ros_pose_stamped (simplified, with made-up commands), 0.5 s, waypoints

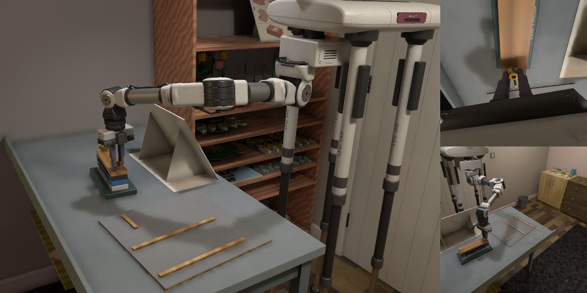R 816 -175 121, 0 0 -100, -96 -26 0, 17. Base. Camera 1135 1133 677, -45 -82 -35, -88 47 3
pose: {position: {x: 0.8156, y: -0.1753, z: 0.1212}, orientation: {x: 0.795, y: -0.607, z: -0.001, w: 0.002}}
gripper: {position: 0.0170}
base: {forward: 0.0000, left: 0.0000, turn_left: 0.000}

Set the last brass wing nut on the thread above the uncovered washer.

pose: {position: {x: 0.8154, y: -0.1755, z: 0.1172}, orientation: {x: 0.769, y: -0.639, z: -0.001, w: 0.000}}
gripper: {position: 0.0092}
base: {forward: -0.0001, left: 0.0002, turn_left: 0.000}
